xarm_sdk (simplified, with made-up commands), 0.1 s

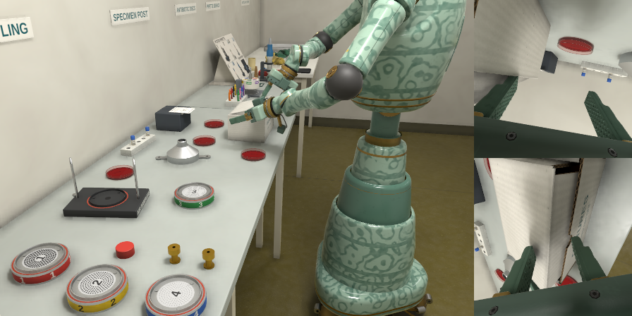R 430 -8 129, 51 19 -84, -79 -27 -54, 49. L 504 135 111, 87 -32 -38, 34 94 -3, 90. Base. Camera 197 1453 523, 22 -90 -39, -97 -23 -1
right.set_servo_cartesian([430.2, -8.2, 128.7, -147.0, 0.4, -70.7])
right.set_gripper_position(376)
left.set_servo_cartesian([503.7, 135.3, 111.4, -175.6, 67.7, 164.5])
left.set_gripper_position(693)
base.move(0.0, 0.0, 0.0)

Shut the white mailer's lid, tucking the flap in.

right.set_servo_cartesian([427.1, -8.3, 106.4, -149.5, 0.1, -70.7])
right.set_gripper_position(375)
left.set_servo_cartesian([503.0, 135.2, 104.5, -179.2, 66.6, 161.1])
left.set_gripper_position(696)
base.move(-0.1, 0.1, 0.0)
